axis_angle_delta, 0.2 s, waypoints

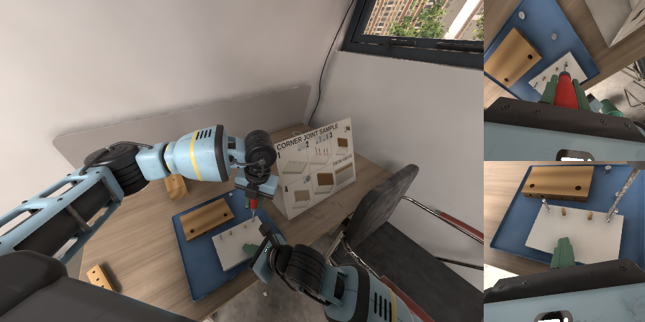R 392 51 37, 30 66 -69, 92 -40 1, 0. L 487 52 148, -1 1 -100, -15 -99 -1, 27. Base. Camera 191 20 579, 73 18 -65, 23 -97 0

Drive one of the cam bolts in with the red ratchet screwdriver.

right position: 0.0 -0.1 -0.8; rotation: -0.81 0.57 -0.10 1.3
left position: 0.0 0.0 0.1; rotation: 0.00 0.02 -1.00 9.5; gripper: 0.0
base: 0.0 0.0 0.0
